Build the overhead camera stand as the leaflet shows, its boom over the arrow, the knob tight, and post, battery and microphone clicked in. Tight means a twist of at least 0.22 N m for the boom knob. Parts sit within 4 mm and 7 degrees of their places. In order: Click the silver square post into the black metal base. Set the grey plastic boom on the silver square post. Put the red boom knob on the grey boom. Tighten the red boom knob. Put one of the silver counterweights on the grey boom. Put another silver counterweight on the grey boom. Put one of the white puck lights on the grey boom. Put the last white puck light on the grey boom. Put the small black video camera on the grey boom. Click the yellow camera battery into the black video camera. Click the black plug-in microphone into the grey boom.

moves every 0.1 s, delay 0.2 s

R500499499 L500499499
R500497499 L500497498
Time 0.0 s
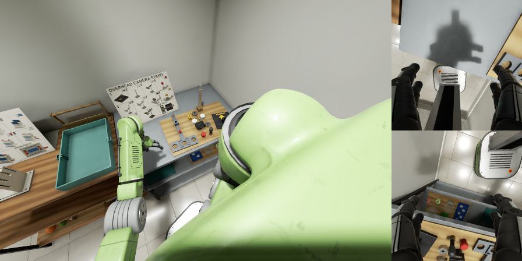C555 R558667338500600500429500430126t518426647i518574647m482574647r482426647e523619271 L433667328500600500572500570126t518574647i518426647m482426647r482574647e446620253 E456554

R500492498e500493500 L500492498e500493500
R500488498e500489499 L500488498e500488500
R500490498e500490500 L500490499e500489500
hold
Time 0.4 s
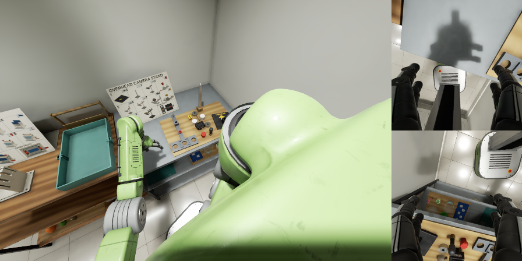C555 R558667338500600500429500430126t518426647i518574647m482574647r482426647e523620271 L433666328500600500572500570126t518574647i518426647m482426647r482574647e446621253 E456554

hold
hold
hold
hold
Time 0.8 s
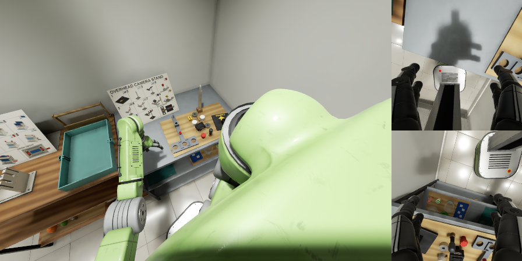C555 R558667338500600500429500430126t518426647i518574647m482574647r482426647e523619271 L433667328500600500572500570126t518574647i518426647m482426647r482574647e446620253 E456554

R496510500 L491490500501495500500t500495500i500505500m500505500r500495500
R491522502 L482482502502488499500t500490500i500510500m500510500r500490500
R485534503 L478478504503479498500t500488500i500512500m500512500r500488500
R480541504 L478479505503472497500t500490500i500511500m500511500r500489500
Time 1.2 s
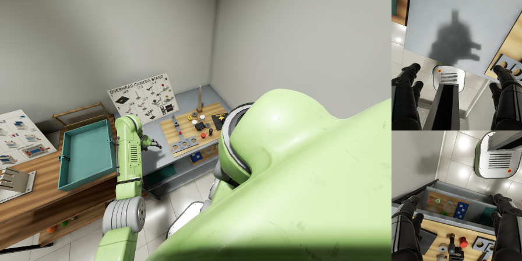C555 R557671339500600499429500430126t518426647i518574647m482574647r482426647e523620271 L431664328500600501568499573126t518571647i518429647m482429647r482571647e445619254 E456554

R476545503 L478479504503469496500t500493500i500511500m500511500r500489500
R474544501 L479479504503469496500t500495500i500511500m500511500r500489500
R473544499 L479480503502468496500t500495500i500511500m500511500r500489500
R472544496 L480479503502468495500t500494500i500511500m500511500r500489500
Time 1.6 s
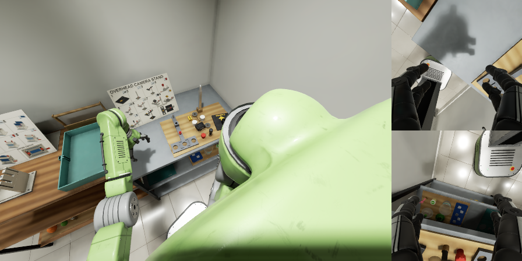C555 R548688341500600499429499430126t518426647i518574647m482574647r482426647e523627269 L422656331504600506533493594099t518558647i518444647m482444647r482556647e440616256 E456554

R470543494 L480479503502468494500t500493500i500511500m500511500r500489500
R470542492 L480479503502469494500t500492500i500511500m500511500r500489500
R469542489 L479479504501469494500t500491500i500512500m500512500r500488500
R470541486 L479479504501469493500t500491500i500512500m500512500r500488500
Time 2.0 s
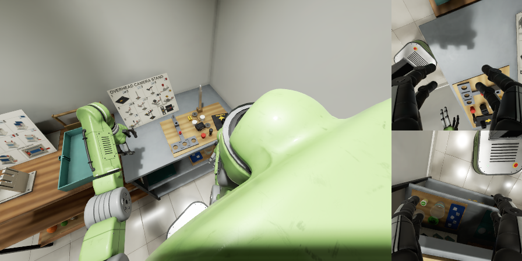C555 R536707339500600499429499430126t518426647i518574647m482574647r482426647e523634265 L413647333508599511485490598078t518551647i518457647m482457647r482543647e434614258 E456554

R471540483 L480479503501469493500t500491500i500510500m500510500r500490500
R471540480 L480479503501469493500t500491500i500505500m500505500r500495500
R473539477 L478479503501469492500t500488500i500503500m500503500r500497500
R475539474 L478479504500471492500t500496499i500507498m500507498r500493498
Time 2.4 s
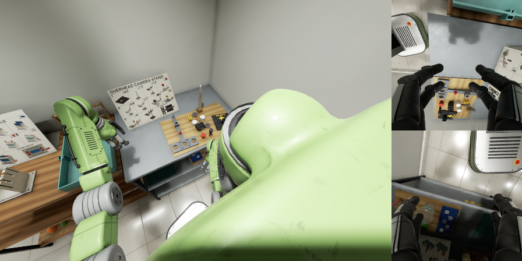C555 R524725334501600499429500430126t518426647i518574647m482574647r482426647e525638262 L405638336511598517442492581054t518539647i518470647m482470647r482530647e428610261 E456554

R478538470 L480481504500480494500t500485496i500524492m500524492r500476492
R481537467 L482485503500488497500t500496500i500499500m500499500r500501500
R487535464 L490491501t500491499i500506499m500506499r500494499
R492532464 L497496499t500503502i500488504m500488504r500512504
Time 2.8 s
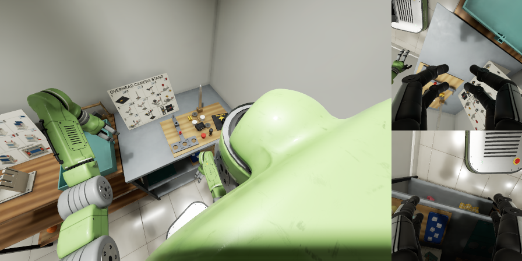C555 R514740325501600499429500430126t518426647i518574647m482574647r482426647e528640259 L397631338514597521418499557036t518530646i518478645m482478645r482522645e422605264 E456554

R497525467 Lt500503501
R501517475 L501499498
R502508486 Lm500496500
hold
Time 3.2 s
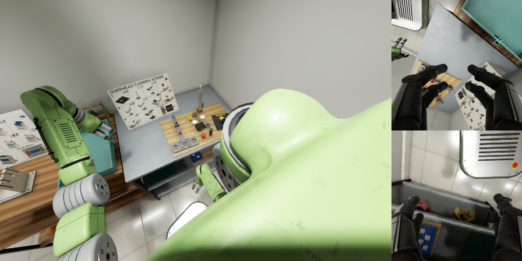C555 R510754309501600500429500430126t518426647i518574647m482574647r482426647e532642256 L394629338514597522415500553037t518527647i518474647m482474647r482526647e420603265 E456554

hold
R500500499
hold
hold
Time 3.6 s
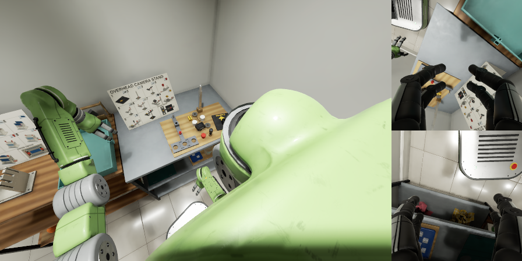C555 R511756307500600500429500430126t518426647i518574647m482574647r482426647e533642254 L394629339514597522415500553039t518528647i518473647m482472646r482527647e420603265 E456554

hold
L502498497
R500499499
hold
hold
